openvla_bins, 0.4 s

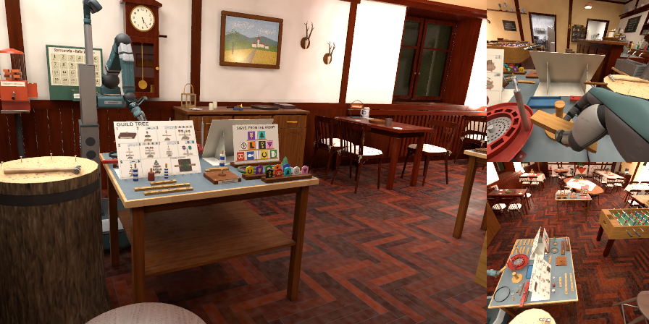R -606 -233 2226, 55 80 24, 6 25 -97, 9, tips 16 30 124, 15 63 125, 6 45 63. Base. Camera 1311, 5 -97 -25

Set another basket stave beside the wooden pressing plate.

127 199 149 128 126 128 1 128 129 128 128 127 128 128 128 128 128 128 128
